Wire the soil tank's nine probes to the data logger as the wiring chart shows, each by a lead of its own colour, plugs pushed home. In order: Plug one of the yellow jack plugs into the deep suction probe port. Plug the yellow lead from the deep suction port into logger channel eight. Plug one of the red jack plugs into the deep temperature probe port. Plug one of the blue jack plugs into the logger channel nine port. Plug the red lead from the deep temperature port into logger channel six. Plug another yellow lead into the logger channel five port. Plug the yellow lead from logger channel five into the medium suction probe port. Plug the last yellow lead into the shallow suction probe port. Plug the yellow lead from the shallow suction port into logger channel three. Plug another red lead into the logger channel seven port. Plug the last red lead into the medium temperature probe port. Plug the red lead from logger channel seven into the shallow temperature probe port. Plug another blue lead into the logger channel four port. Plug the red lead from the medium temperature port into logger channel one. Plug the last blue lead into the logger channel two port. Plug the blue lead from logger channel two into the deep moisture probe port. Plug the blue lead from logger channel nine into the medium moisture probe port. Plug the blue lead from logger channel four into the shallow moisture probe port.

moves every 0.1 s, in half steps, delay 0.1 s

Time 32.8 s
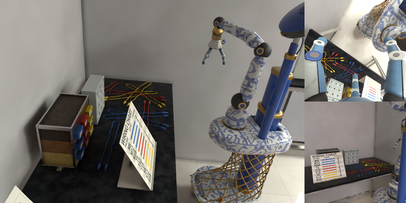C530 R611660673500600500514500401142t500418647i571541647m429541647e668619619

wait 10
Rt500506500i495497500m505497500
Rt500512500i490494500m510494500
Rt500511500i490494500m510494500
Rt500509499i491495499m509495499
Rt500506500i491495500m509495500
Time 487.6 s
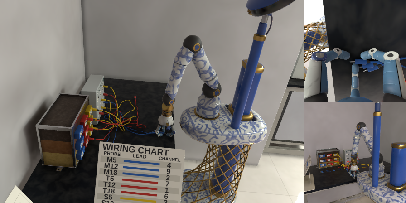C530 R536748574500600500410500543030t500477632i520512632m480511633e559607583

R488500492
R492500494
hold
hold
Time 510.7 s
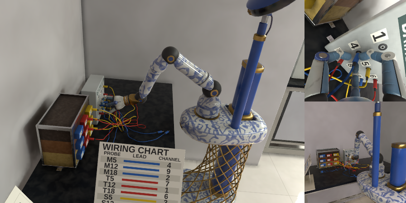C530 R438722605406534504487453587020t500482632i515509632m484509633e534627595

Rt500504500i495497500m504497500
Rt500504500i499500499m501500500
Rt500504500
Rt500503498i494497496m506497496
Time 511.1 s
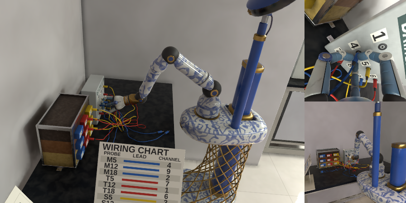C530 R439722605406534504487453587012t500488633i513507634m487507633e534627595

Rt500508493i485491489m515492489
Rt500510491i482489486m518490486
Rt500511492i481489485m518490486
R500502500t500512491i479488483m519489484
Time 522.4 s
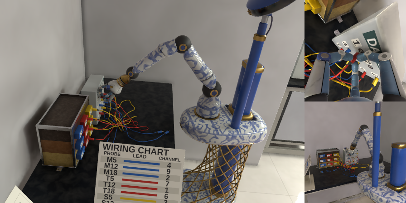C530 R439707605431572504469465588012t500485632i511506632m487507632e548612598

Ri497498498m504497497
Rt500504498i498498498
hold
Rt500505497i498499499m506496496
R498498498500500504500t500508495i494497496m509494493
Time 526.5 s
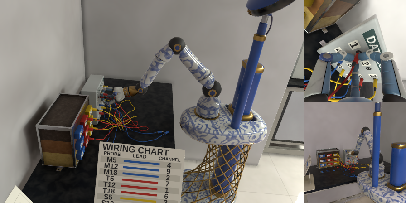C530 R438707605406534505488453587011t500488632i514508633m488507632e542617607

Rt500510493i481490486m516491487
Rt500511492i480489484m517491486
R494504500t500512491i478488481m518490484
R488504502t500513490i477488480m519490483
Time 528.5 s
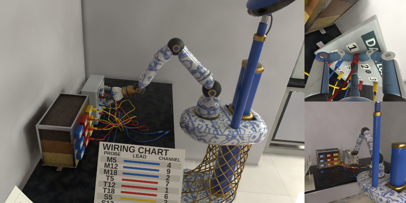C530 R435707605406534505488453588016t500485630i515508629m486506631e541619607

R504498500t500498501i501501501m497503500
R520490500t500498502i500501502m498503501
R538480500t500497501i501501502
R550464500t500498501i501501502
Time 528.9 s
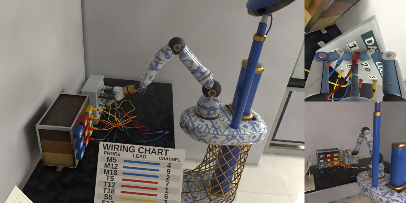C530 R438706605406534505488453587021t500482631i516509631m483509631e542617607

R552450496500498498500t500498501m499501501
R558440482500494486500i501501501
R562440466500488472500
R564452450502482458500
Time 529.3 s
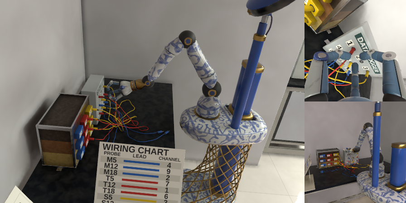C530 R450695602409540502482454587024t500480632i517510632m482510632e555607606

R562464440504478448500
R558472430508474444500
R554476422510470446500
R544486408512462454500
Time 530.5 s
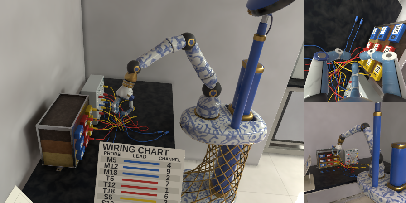C530 R469693538476591466403479512025t500480632i517510632m482510633e554608598

R487536380508442496500
R477562398502450498500
R466586420494462502500
R456604444488472502500e434610474
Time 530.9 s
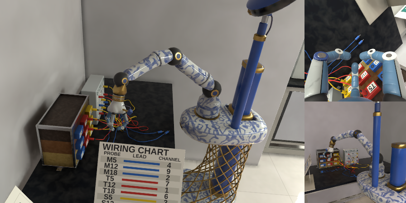C530 R464706513494592462406481470025t500480632i517510632m482510633e533631583

R450612462484480502500e440614486
R450608472484484504500e452614488
R456596476484486504500e466610480
R466574480488490502500e480600478
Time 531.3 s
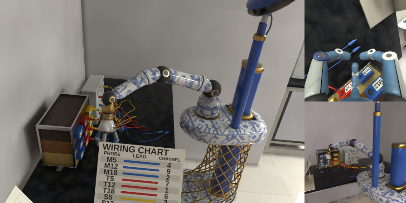C530 R455726507498589454411477460025t500480632i517510632m482510633e524650580

R474552486492494502500e494576478
R484526494494498502500
R494508498
hold
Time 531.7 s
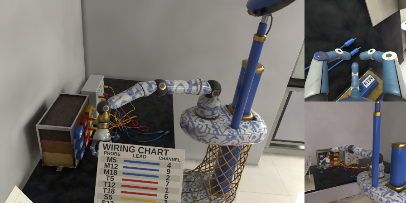C530 R451736504500586448413475458025t500480632i517510632m482510633e521667575

hold
R502502498500512502500t500497500i503501500m498502500
R506506496500524502500t500495500i505502500m496503500
R510506496500532500500i504502500
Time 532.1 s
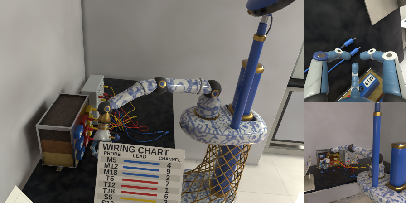C530 R452736504495586449410474466029t500477633i520511632m481511633e521662578

R510508494498538500500
R510510494498540502500
R512508494500542502500
R512508492500542500500
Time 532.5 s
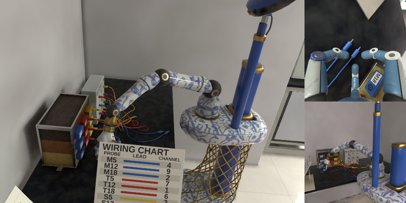C530 R453739503482586452404474490034t500475632i522512632m478513633e523654579

R512510490500540500500
R510510492500540502500
R510510492500538502500
R508514492500530502500
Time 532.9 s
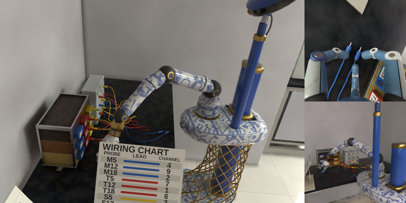C530 R455741501469586459405474519034t500475632i522512632m478513633e529646572

R504522496500520502500
R504524498500506500500
R502518500500492500500
R502510500502478500500
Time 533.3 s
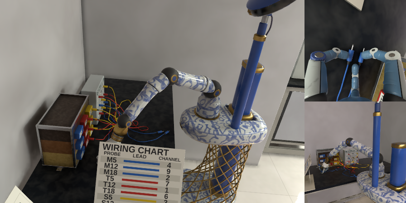C530 R456746500464586463408474529034t500475632i522512632m478513633e532645565

R502506500502468500500
R504504500500462500500
R504504502500462500500
R502506502500460498500t500499501
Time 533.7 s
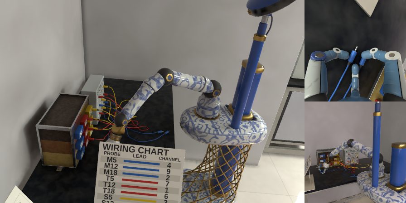C530 R457746500473586456404474507034t500476632i522512632m478513633e527649571

R502506500500458498500t500498501
R502506500500460500500
R502508500500462500500
R502508500500466500500
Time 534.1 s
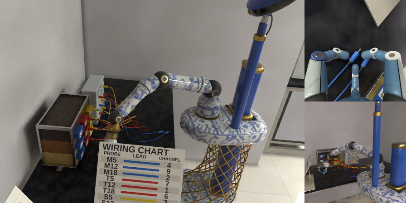C530 R458746499488586450406474479034t500476632i522512632m478513633e523657578

R502508502500474500500t500502501i498499500m502499500
R500510502500486502500t500508501i493496500m507496500
R498510500500494502500t500511501i490494500m510494500
R498512500t500500499i498499499m501499499
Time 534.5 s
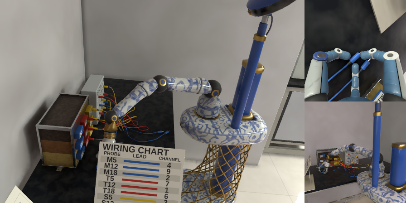C530 R459746500496586449410475465025t500481632i518510633m482511633e521663578

Rt500502498i496498497m504497497
Rt500502499i495498497m504498497
hold
R498508500
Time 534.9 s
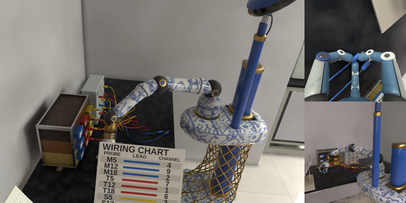C530 R459747499496586449410475465014t500485630i514508630m487508631e521664578

Ri498499500
Rm502498499
hold
hold
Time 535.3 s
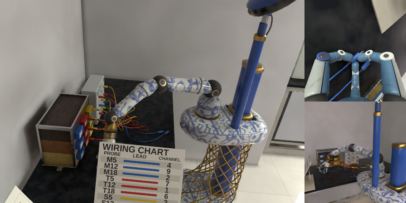C530 R459747499496586449410474465013t500485631i512507630m487508631e521664578

R502488500
R510468500500496502500
R536462500500490500500t500502499i499499500m502498499
R562470500500484500500t500501499i500500501m501498500
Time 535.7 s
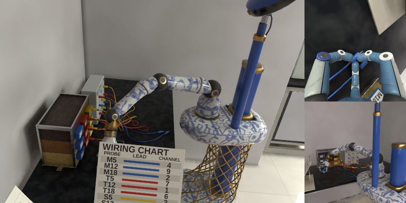C530 R460742499496586449411474463012t500485631i511507630m488508631e522660579

R576478500500480500500
R580484500500476500500
R580486500500476498500t500502499i499500500
R580484498500478498500t500503499i499499500m502498499
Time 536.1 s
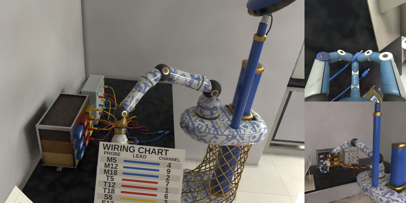C530 R479738499504586448419473449013t500485631i511507631m487507632e524647585

R578480502500480498500i498499499e508468524
R576476502498480498500t500503498m503497498
R572474504498482496500t500504498m504496497
R572472506498484496500i499499500
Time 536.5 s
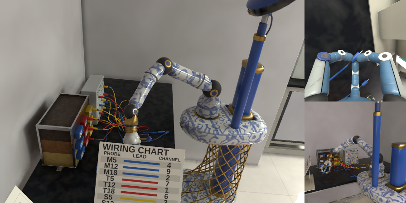C530 R495733499512585449426473438011t500486632i510506630m487508632e527639590

R568470508496486498500
R566466508496486498500
R564466508496486496500
R562466508496486496500
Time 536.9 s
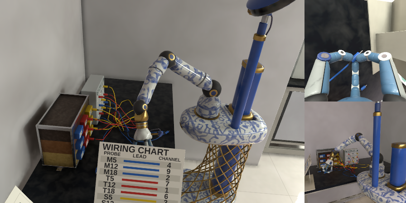C530 R510726500517583448432471432011t500486632i510506630m487508632e531632595

R560462508494488496500i500500501
R556456510494490496500
R544448512494494494500
R534438512494496494500
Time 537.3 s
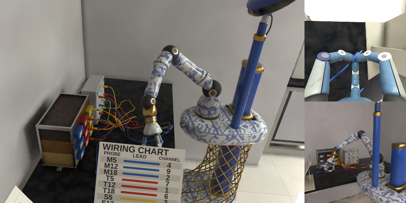C530 R522716502522581445437470429011t500486632i510506631m488508632e535625601

R520432512494500496500
R510430512492504496500
R502430514492506494500t500504497i501501501m504495497
R498432514492506494500
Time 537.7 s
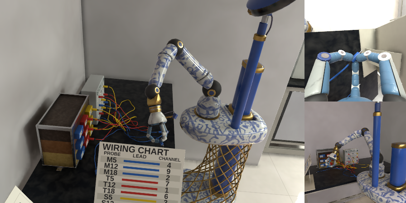C530 R525701505523577441434467432011t500486632i510506631m488508632e541618608

R496438512494504496500e518488532
R498450508494504498500
R498472504496502498500
hold
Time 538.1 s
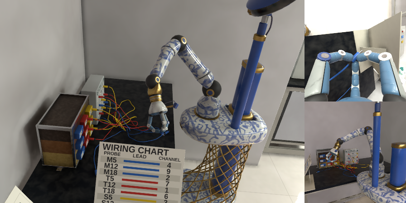C530 R524690507522575437432466436011t500486632i511506631m488508632e545616613

Rt500502498i501501501m502496498
hold
R500498502t500503498
hold
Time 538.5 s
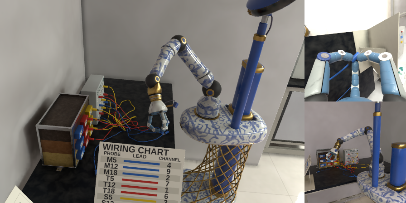C530 R524690507523574437432466435012t500486632i511507632m487507632e545616614

hold
R498498502500502500500
R490494514502510500500
R480488528506522502500
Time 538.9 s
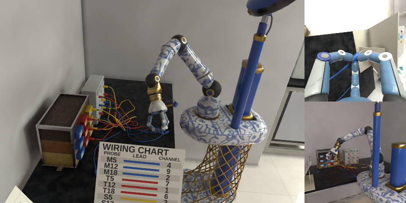C530 R524690507522574437431466436012t500486632i511507632m487507632e545616614

R468480544508534502500
R458476554510542502500
R454474562510548502500
R452472562510550502500i500499500m503496497
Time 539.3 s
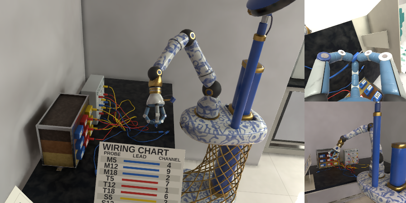C530 R516686517504578438417469455012t500486632i511507632m487507632e556608616

R452470564512552500500t500504498m504496497
R450472564512552498500i499499499
R450474566512550498500
R450476568510550498500
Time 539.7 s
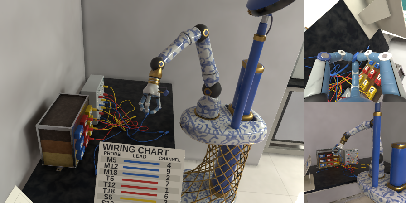C530 R503680533481584449404473491012t500486632i511506632m487508632e576598611

R454480576506552498500t500504497
R458486584504552498500
R460494592502552500500
R463498596502552502500
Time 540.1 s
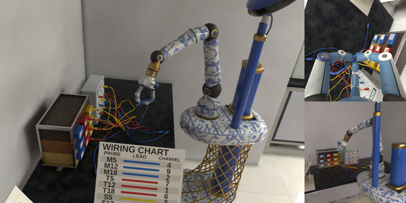C530 R495677549468586460406475522011t500486632i511506631m488508632e584595606

R465502598500552502500
R465502602500552504500
R465504602500552504500
R465504602500552504500
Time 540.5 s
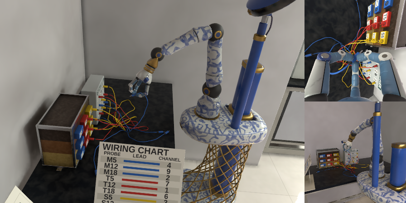C530 R486678571454585475421474556011t500486632i511506631m488508632e590594602

R461508602500550504500
R457512602500546506500
R449520598500540510500
R442532592500532514500
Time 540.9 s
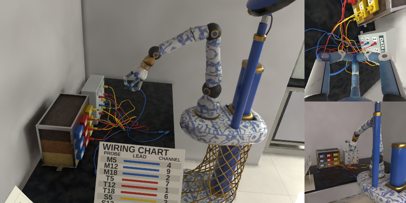C530 R478680593446584492446473580011t500486632i511506631m488508632e587594605

R434544586500522518500
R430552582500514520500
R426558574500510520500
R426558562502508518500
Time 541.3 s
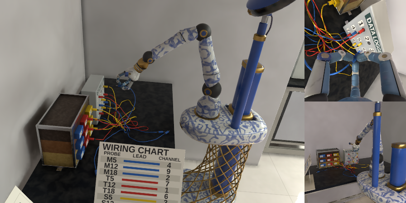C530 R461691615434575501464468588011t500486632i511506631m488508632e572600615

R428556542502506514500
R434550524
R446542510502500504500
R460532502i500500501m504495496
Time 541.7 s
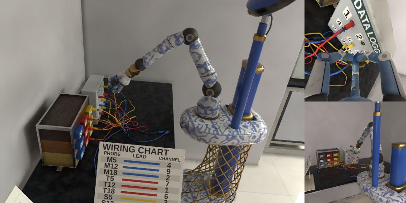C530 R448702622430571503469466589011t500486632i511506631m488508632e557607615

R478518496
R492508496t500503498m503496497
Ri501501501
hold
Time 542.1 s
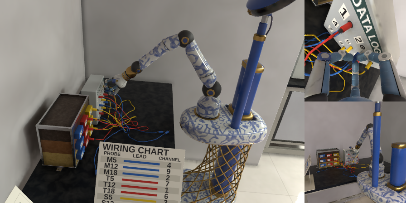C530 R445704621430571504469465588011t500486632i511506632m487508632e554609614

R500500500
hold
R494502498
R484508496
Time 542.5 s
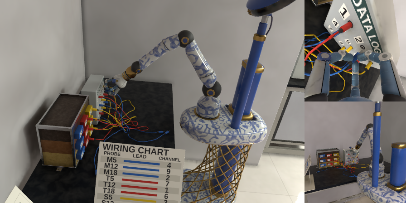C530 R445704622430571504469465588012t500486632i511507632m487508632e554609614

R480510498500500498500
R486508502
R492508506
R494508506
